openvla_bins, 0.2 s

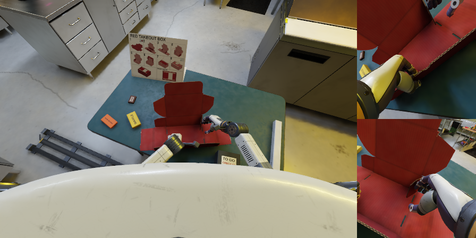R 161 50 819, -43 47 77, -15 -88 45, 47, tips 15 16 124, 21 78 125, 4 78 125, -12 78 122, -27 80 109. L -3 166 810, 0 67 74, -2 74 -67, 0, tips 15 -33 122, 18 -47 123, 4 -46 122, -12 -47 122, -27 -49 109. Base. Head 0 62. Camera 1563, 0 -47 -88

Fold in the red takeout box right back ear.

106 121 142 128 128 128 124 128 128 128 128 128 128 128 128 128 128 128 128 128 128 128 128 128 128 128 128 128 0 128 128 128 128 128 128 128 128 128 128 128 128 128 128 128 128 128 128 128 128
